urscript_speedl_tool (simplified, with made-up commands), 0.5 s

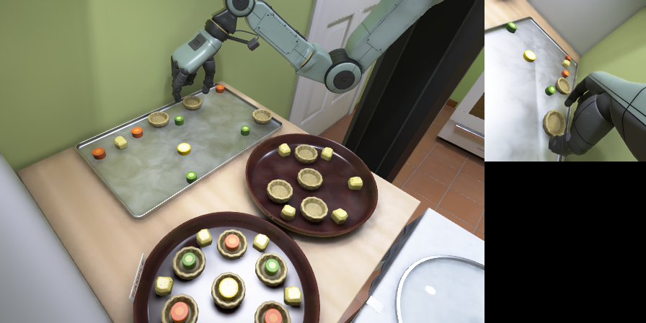R -108 457 708, -13 98 11, -79 -3 -62, 45, tips 20 12 149, 20 100 150, 8 52 90, -14 49 79. Base. Camera 511, 5 71 70, 100 -7 0

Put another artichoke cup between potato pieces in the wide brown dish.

speedl(in_tool([0.009, -0.001, 0.048, 0.00, 0.00, 0.00]), a=5)
rq_move(173)
set_thumb([0.000, 0.010, 0.000])
set_index([0.000, -0.011, 0.000])
set_middle([0.000, 0.000, 0.000])
set_ring([0.000, 0.000, 0.000])
set_base([0.000, 0.000, 0.000])
